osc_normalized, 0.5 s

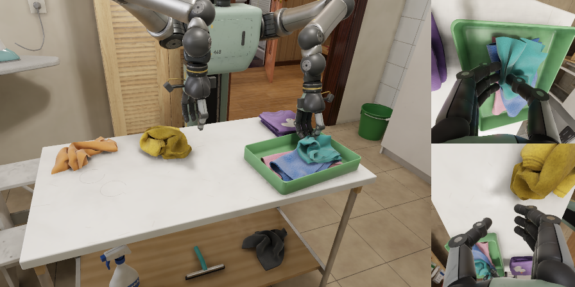R 532 -295 949, 0 0 -100, -100 -1 0, 40, tips 0 -30 145, 23 28 147, 0 28 147, -23 28 147. L 626 79 873, 24 0 -97, 97 2 24, 9, tips 0 14 145, 23 -12 146, 0 -13 146, -23 -13 146. Base. Camera 1327 -592 1374, -78 36 -51, 40 92 3

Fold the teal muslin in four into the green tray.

[0.000, 0.000, 0.000, 0.000, 0.000, 0.000, 0.37, 0.000, 0.000, 0.000, 0.000, 0.000, 0.000, 0.000, 0.000, 0.000, 0.000, 0.000, 0.000, -0.021, -0.003, 0.007, -0.009, 0.137, -0.001, 0.68, 0.000, 0.024, -0.001, 0.000, -0.035, 0.000, 0.000, -0.031, 0.000, 0.000, -0.035, 0.000, 0.000, 0.000, 0.000]
